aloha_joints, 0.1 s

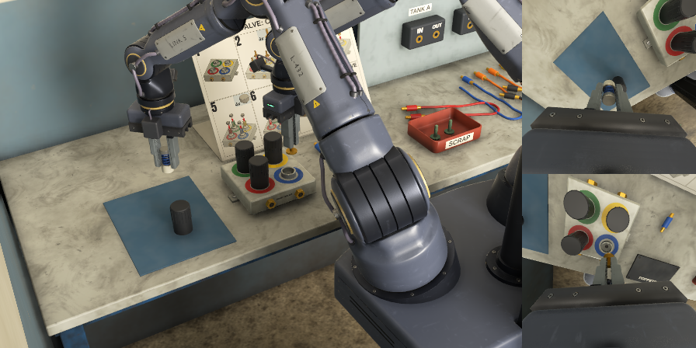R joints -39 61 -6 73 -13 59 23, 484 100 129, -1 0 -100, 35 -94 0, 7. L joints -15 49 -51 79 21 58 104, 538 352 141, 0 0 -100, -71 -70 0, 23. Torso joints 527. Base. Camera -525 679 860, 73 -37 -57, -48 -88 -5
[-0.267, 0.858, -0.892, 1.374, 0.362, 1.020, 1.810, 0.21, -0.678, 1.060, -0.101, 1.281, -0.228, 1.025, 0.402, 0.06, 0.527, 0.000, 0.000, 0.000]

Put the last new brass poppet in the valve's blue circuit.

[-0.267, 0.857, -0.892, 1.374, 0.361, 1.021, 1.810, 0.00, -0.667, 1.127, -0.099, 1.260, -0.233, 0.972, 0.398, 0.00, 0.527, 0.000, 0.000, 0.000]
